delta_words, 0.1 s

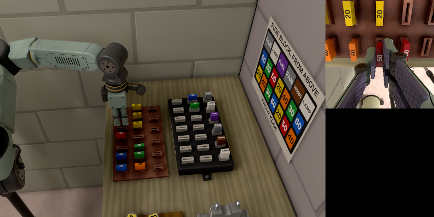R -132 755 664, 0 100 0, 10 0 -100, 8. Base. Camera 823, 0 73 69, 100 -1 0

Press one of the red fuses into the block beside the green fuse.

R right 28 up 24 away 3 tipaway 0 close 8
